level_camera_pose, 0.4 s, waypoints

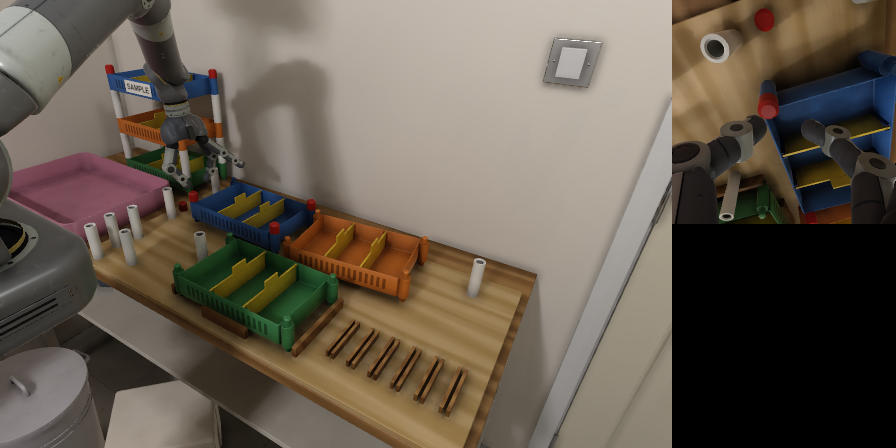R -366 478 1067, 12 99 -1, 78 -9 62, 33, tips 0 -29 176, 30 124 158, 0 27 178, -30 122 160. Camera 1422, 1 50 87, 100 -3 0
R408619517512599499578491562033t500500500i500500500m500500500r500500500

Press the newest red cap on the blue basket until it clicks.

R411620519510599507578488561033i500501500r500503497
